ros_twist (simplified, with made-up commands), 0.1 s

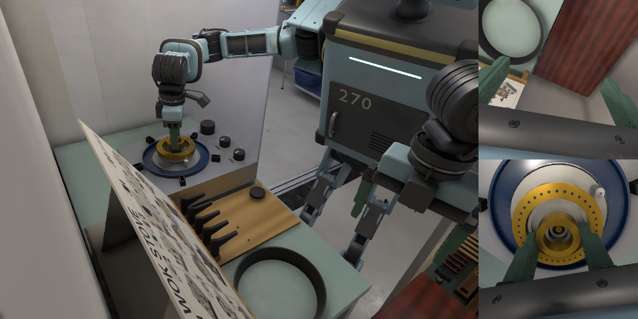R 462 -397 948, 0 0 -100, 68 73 0, 47. L 520 192 1098, 0 0 -100, 0 100 0, 110. Base. Camera 912 192 1426, -64 -50 -59, -66 75 8

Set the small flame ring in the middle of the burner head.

right_twist: {linear: {x: 0.000, y: 0.000, z: -0.025}, angular: {x: 0.00, y: 0.00, z: 0.00}}
right_gripper: {position: 0.038}
left_twist: {linear: {x: 0.000, y: 0.000, z: 0.000}, angular: {x: 0.00, y: 0.00, z: 0.00}}
left_gripper: {position: 0.110}
cmd_vel: {linear: {x: 0.000, y: 0.000}, angular: {z: 0.00}}
